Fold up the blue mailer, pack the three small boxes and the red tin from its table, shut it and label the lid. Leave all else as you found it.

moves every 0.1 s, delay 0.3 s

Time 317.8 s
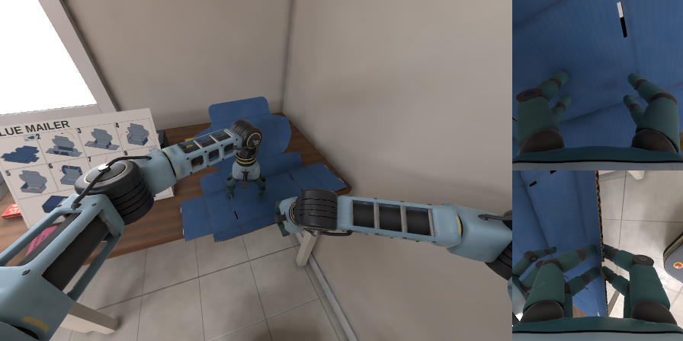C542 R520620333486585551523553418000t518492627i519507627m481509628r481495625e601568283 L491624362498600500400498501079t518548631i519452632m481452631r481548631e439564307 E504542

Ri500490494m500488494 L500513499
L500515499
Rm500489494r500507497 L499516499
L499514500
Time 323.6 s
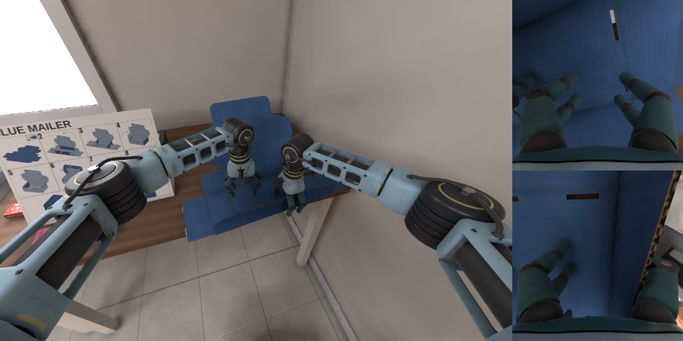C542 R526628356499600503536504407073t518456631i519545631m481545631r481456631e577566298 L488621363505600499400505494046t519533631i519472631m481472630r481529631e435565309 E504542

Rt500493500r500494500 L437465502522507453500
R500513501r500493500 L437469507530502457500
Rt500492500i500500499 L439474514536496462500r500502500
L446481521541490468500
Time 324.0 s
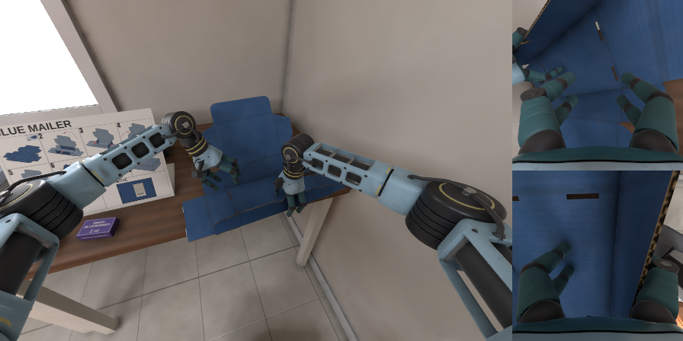C542 R526628356499600504536504407073t519456632i519545631m481546631r481456631e577566298 L473607361552586502415551510062t519540631i519462631m481462631r481538631e408568299 E504542

Rt500493500i500501500m500499500 L456490530543484473500
L470500537543480477500
L485511542540479480500
Rt500493499 L494516538531481484500
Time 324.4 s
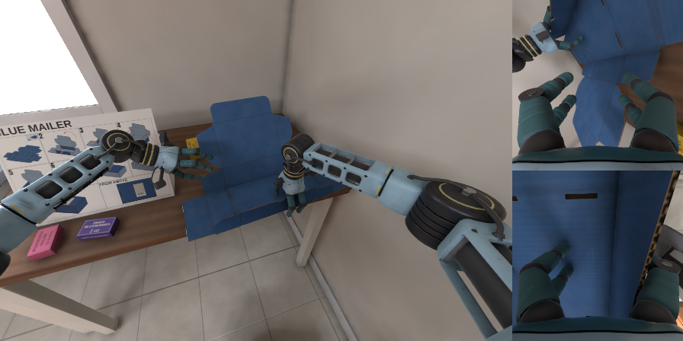C542 R526628356499600504536504407074t519455631i519545630m481546631r481454631e577566298 L456598366580550532441574534065t519540631i519460631m481460631r481540631e387574279 E504542

L497515526519487490500
Rr500496500
Rt500503500i500496500m500496500r500501500
Rt500510501i500490500m500490500r500508501 L500503502501498499500
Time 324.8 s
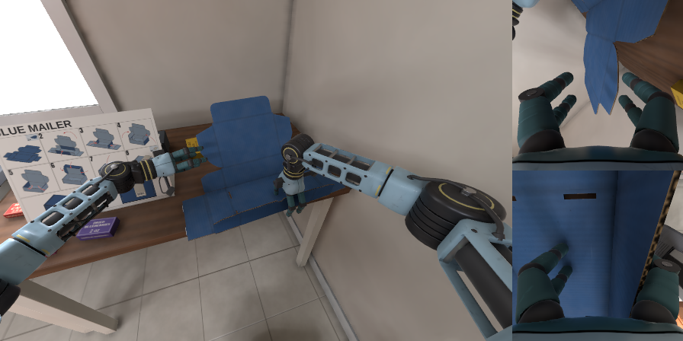C542 R526628356499600504536504407077t519453631i519546631m481545631r481453631e577566298 L451598377579515559448568552064t519540631i519460631m481460631r481540631e388586271 E504542

Rt500510501
hold
Rt500511501i500494500m500494500r500509501
Rt500511500i500494500m500495500r500509501
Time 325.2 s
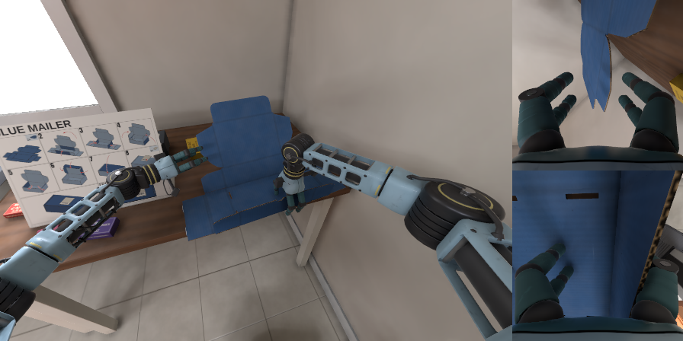C542 R526629356498600503536504407077t519450630i519543631m481542631r481455630e577566297 L450600380576507565448566554064t519540631i519460631m481460631r481540631e391592270 E504542

Rt500509500i500498500m500498500r500507501 L506499504500501500500
Rt500508500i500501500m500500499r500505501 L515498510500502500500
Rt500505501i500502500m500501500r500504501 L524497515500503500500t500497500i500504500m500504500r500496500
Rt500504501i500503500m500502500r500503501 L530497518500503500500t500492499i500511499m500512499r500488499
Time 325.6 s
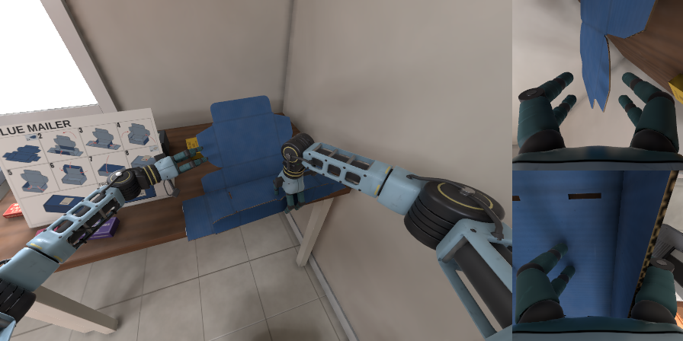C542 R526629356498600504536504407067t519453631i519536631m481536631r481457630e577566297 L450601380575507565448566553064t519540631i519460631m481460631r481540631e392592270 E504542

Rm500502500 L531496517501504501500t500497500i500505500m500506500r500495500
Rt500504501i500502500m500502500r500502501 L531496514503506503500t500501500i500499500m500499500r500501500
Rt500504501i500502500m500502500 L528494503509511507500t500505500i500494500m500493500r500506500
Rr500502501 L524492486518518513500t500503500m500494500
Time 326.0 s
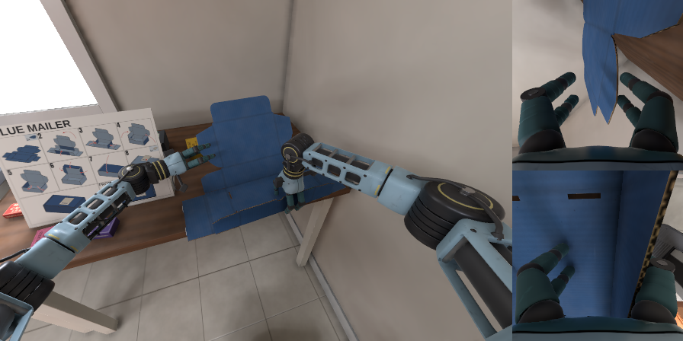C542 R526629356498600504536504407067t519454630i519537631m481537631r481457630e577566297 L458599384577506563450566555054t519536631i519465631m481466631r481534631e395592275 E504542

L520489470526522518500t500503500i500495500m500495500r500505500
Rt500503501i500501500m500501500 L517490459531523521500i500497500r500503500
L516493454532522522500
L516497454531521522500
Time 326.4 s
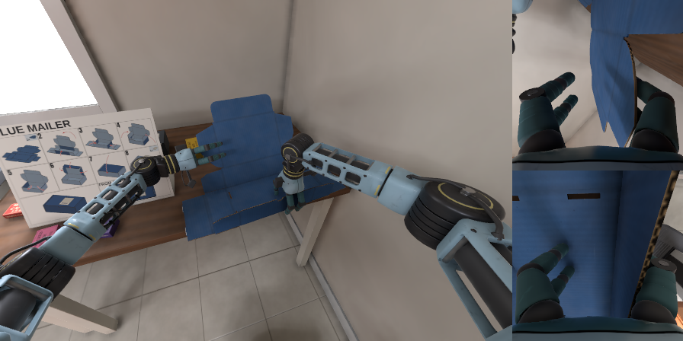C542 R526629356498600504536504407069t519454631i519539631m481539631r481456630e577566297 L466597384585506552453554570062t519540631i519461631m481461631r481539631e401592281 E504542

Rr500502501 L515501457529519521500t500501500i500498500m500498500r500501500
L513505463525516517500
L510506472519512511500i500499500m500499500
L506504484511508506500
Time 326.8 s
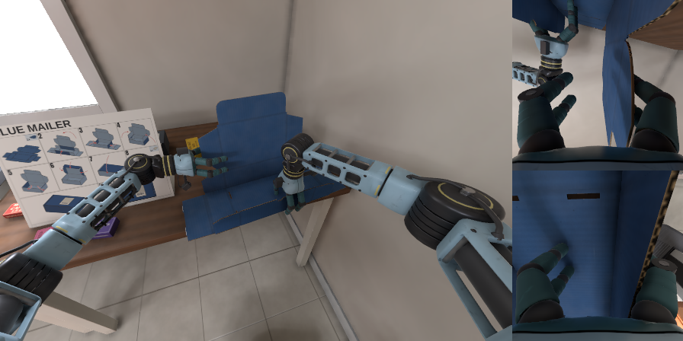C542 R526629356498600504536504407070t519453631i519540631m481540631r481456630e577566297 L472595369593513535464515592066t519541631i519459631m481459631r481541631e397591278 E504542

Ri500501500 L502501497502502501500t500499500i500501500m500501500r500499500
L498498511493497496500t500498500
L495496519487493493500t500496500i500505500m500505500r500495500
L494496522486492492500t500492500i500512500m500512500r500488500
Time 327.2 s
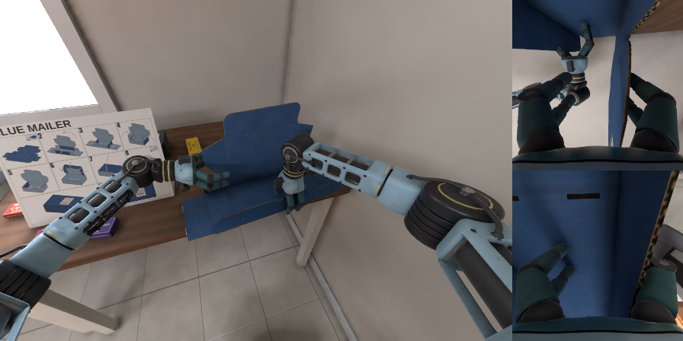C542 R526629356498600504536504407070t519453631i519540631m481540631r481456630e577566297 L475597360595519526475492596068t519542631i519458631m481458631r481542631e395591275 E504542

L494497521486492491500t500489499i500518498m500518498r500482498
L494498519488493491500t500501500i500498500m500498500r500502500
L495500518488493491500
L495500517489493492500t500506501
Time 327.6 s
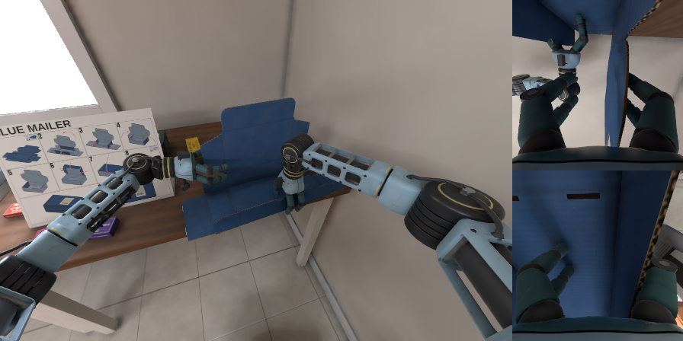C542 R526629356498600504536504407071t519453631i519540631m481540631r481456630e577566297 L473595366594516530469505595056t519537631i519465631m481465631r481535631e396591277 E504542

L493500515489493494500t500506500i500491500m500491500r500508500
L490498513489493497500
L481493505489494503500i500496500m500496500
L468487495490496512500
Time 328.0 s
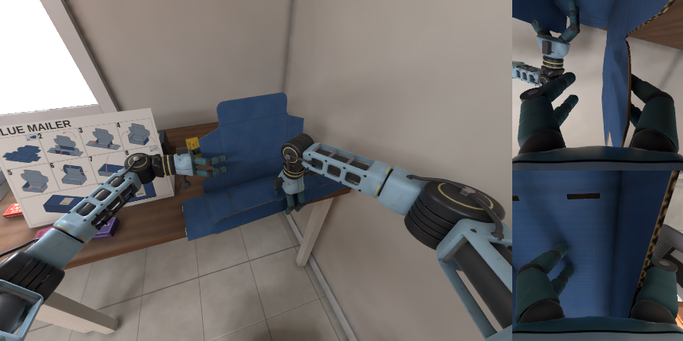C542 R526629356498600504536504407071t519453631i519540631m481540631r481456630e577566297 L471595371593511535463521590062t519540631i519462631m481462631r481538631e398591279 E504542

L457482486490498519500
L451478481490500523500
L459485476483500522500
L474498470472498518500
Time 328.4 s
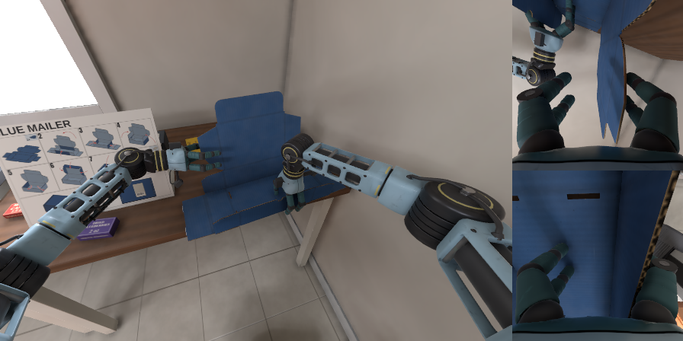C542 R526629356498600504536504407071t519453631i519541631m481540631r481456630e577566297 L465593373590517539457530585070t519543631i519457631m481457631r481542631e394587278 E504542

L491512463462495514500
L503520457455492513500
L511522453453488515500
L516522450454486518500
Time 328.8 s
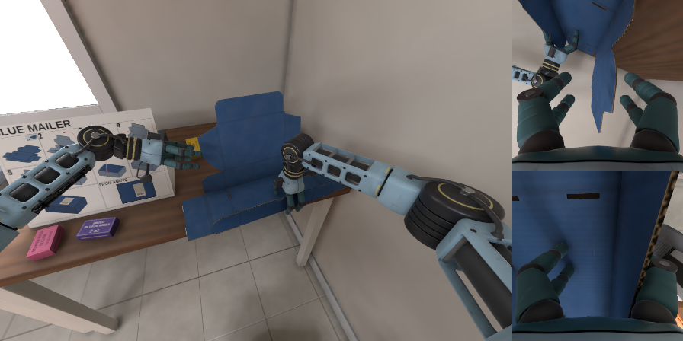C542 R526629356499600504536504407071t519453631i519541631m481540631r481456630e577566297 L452589365583544535449533580070t519543631i519457631m481457631r481543631e385574274 E504542

L521522447456483522500
L524521444459481525500
L526521441462478528500
L525521438467475530500
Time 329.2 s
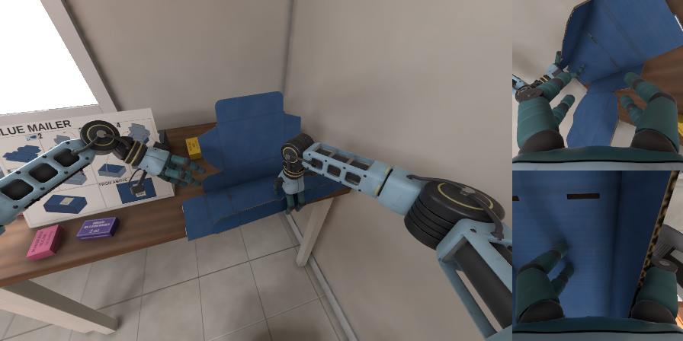C542 R526629356499600504536504407071t519453631i519541631m481540631r481456630e577566297 L453595350571568516434557549070t519543631i519457631m481457631r481543631e383568274 E504542

L522520440473474531500
L518518445479475529500
L513514458486480523500
L507508475492488514500
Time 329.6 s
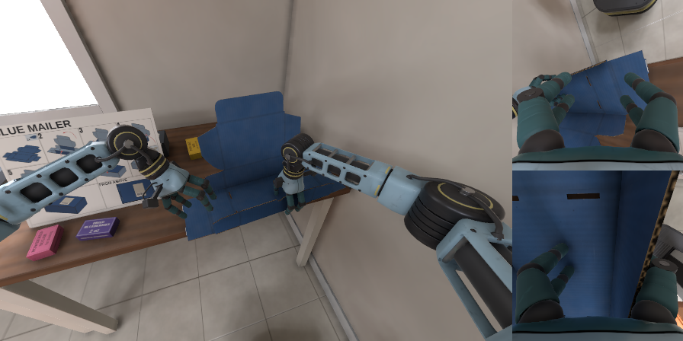C542 R526629356498600504536504407071t519453631i519541631m481540631r481456630e577566297 L461604328543590494410544501070t519543631i519457631m481457631r481543631e385567278 E504542

L504504488496494507500
hold
hold
hold
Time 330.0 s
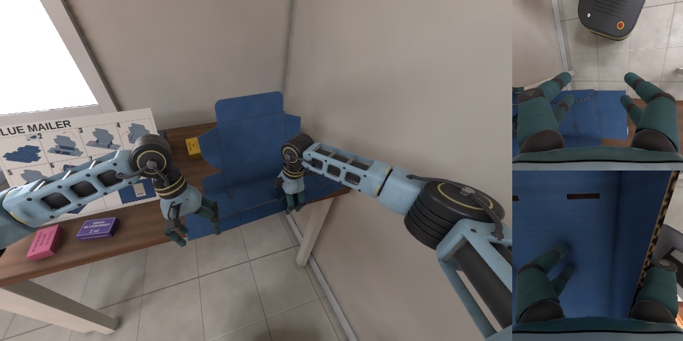C542 R526629356498600504536504407071t519453631i519541631m481540631r481456630e577566297 L464608316524596487405520477070t519543631i519457631m481457631r481543631e388567282 E504542

R502512496
R503512495495501498500
R503512493
R504512492495502498500
R504512491495502498500
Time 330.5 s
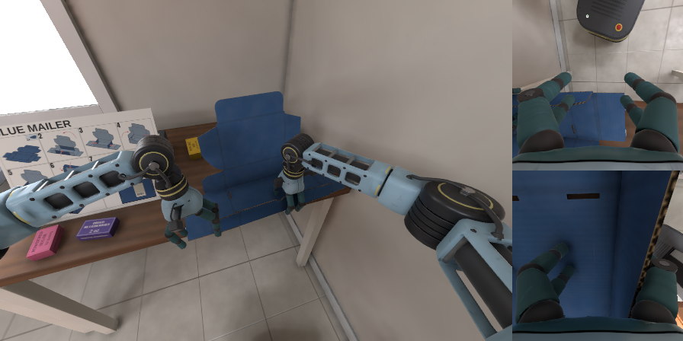C542 R526629356498600504536504407071t519453631i519541631m481540631r481456630e577566297 L465608315522597486405518475070t519543631i519457631m481457631r481543631e389567283 E504542

R505511491495503498500
R505511490
R505511490495503498500t500509501i500499500r500508501
R506510490t500512501i500496500m500497500r500512501 L501500500
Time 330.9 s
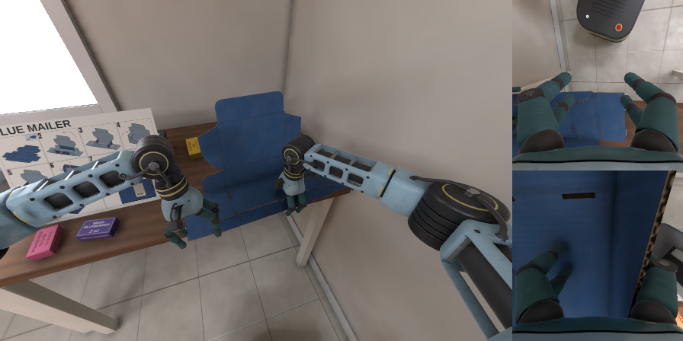C542 R526629355498600504535505406075t519449630i519541631m481540631r481452630e579566296 L465608314522597486405518475070t519543631i519457631m481457631r481543631e389567283 E504542

R506510491t500515501i500493500m500494500r500516501
Rm500493500r500517501
R504510494t500513501i500497500m500497500r500515501
Rt500511501i500501500m500501500r500513501
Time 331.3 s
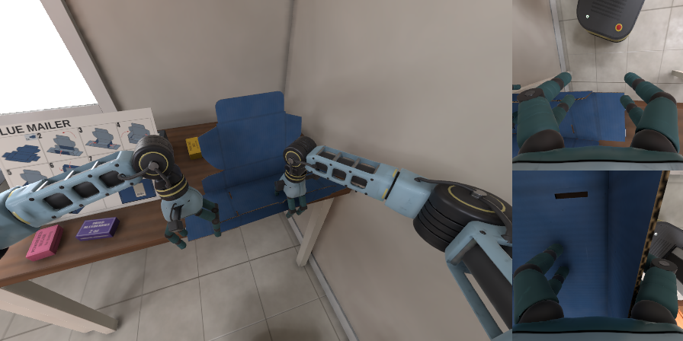C542 R527629353498600505533505406078t519446630i519540631m481540631r481448630e581566295 L465608314522596486405518475070t519543631i519457631m481457631r481543631e389567282 E504542

Rt500510501i500503500m500503500r500511501
Ri500504500m500503500
R504510495t500509501m500503500r500510501
Rt500513501i500497500m500497500r500516501 L501504500502501501500
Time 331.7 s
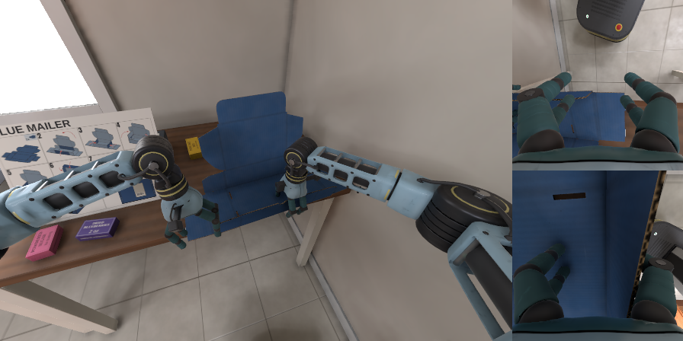C542 R527629352498600505532505405070t519449630i519535631m481535631r481450630e582566295 L465608314522597486405518475070t519543631i519457631m481457631r481543631e389567282 E504542

R503510496t500514501i500494500m500494500r500518501 L501512500505501502500
R503510497 L501524499510501504500
R503510498 L501536499515500506500
Rt500514501 L499539503517500507500
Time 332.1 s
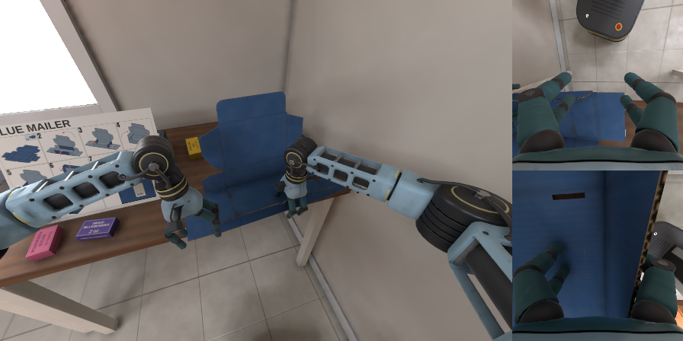C542 R527629352498600505532505405072t518449630i519537631m481537631r481449629e582566295 L465609314522597487405518476070t519543631i519457631m481457631r481543631e389567282 E504542

Ri500498500m500498500r500517501 L497534512516501506500
Rt500513501m500498500r500517501 L494523523511501504500
Rt500513501 L493512533
R504511496494501498500t500511501i500501500m500501500r500514501 L495505539
